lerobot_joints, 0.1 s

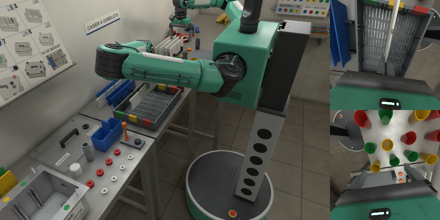R joints 109 55 -91 119 -73 98 -27, 475 -241 1108, -1 0 -100, 100 5 -1, 110. L joints 113 40 -114 120 -79 74 -13, 484 152 988, 0 0 -100, -100 -4 0, 4. Torso joints 623. Base. Camera -105 993 1618, 40 -68 -61, -88 -48 -4
{"right_j1.pos": 109.2, "right_j2.pos": 55.0, "right_j3.pos": -90.8, "right_j4.pos": 119.5, "right_j5.pos": -72.9, "right_j6.pos": 97.5, "right_j7.pos": -27.4, "right_grip.pos": 100, "left_j1.pos": 112.6, "left_j2.pos": 39.6, "left_j3.pos": -114.2, "left_j4.pos": 119.8, "left_j5.pos": -79.2, "left_j6.pos": 73.7, "left_j7.pos": -12.7, "left_grip.pos": 3, "t1.pos": 623.1, "forward.pos": 0.0, "left.pos": 0.0, "turn_left.pos": 0.0}

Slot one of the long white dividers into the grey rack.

{"right_j1.pos": 109.2, "right_j2.pos": 54.9, "right_j3.pos": -90.8, "right_j4.pos": 119.4, "right_j5.pos": -72.9, "right_j6.pos": 97.6, "right_j7.pos": -27.4, "right_grip.pos": 100, "left_j1.pos": 112.8, "left_j2.pos": 41.4, "left_j3.pos": -114.7, "left_j4.pos": 126.2, "left_j5.pos": -80.8, "left_j6.pos": 73.0, "left_j7.pos": -8.0, "left_grip.pos": 0, "t1.pos": 623.1, "forward.pos": 0.0, "left.pos": -0.1, "turn_left.pos": 0.0}
